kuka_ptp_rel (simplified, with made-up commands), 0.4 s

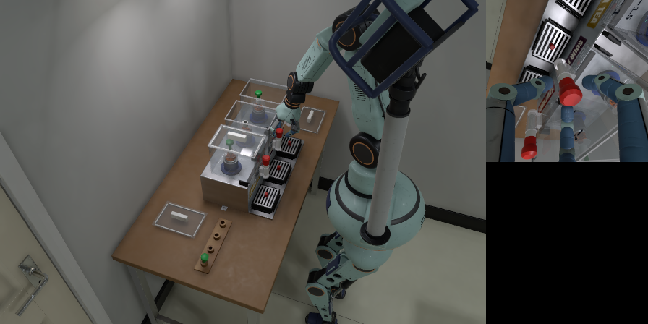R joints 29 11 137 32 18 -58, 336 -155 974, 24 1 -97, 97 0 24, 43, tips 0 -29 146, 26 16 146, -26 15 146. Torso joints 308. Base. Camera 21 1034 2078, 26 -64 -72, -94 -35 -2

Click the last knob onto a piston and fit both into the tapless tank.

PTP_REL {A1 0.34, A2 -8.21, A3 -3.19, A4 -11.24, A5 10.45, A6 11.90}
GRIP(43.5)
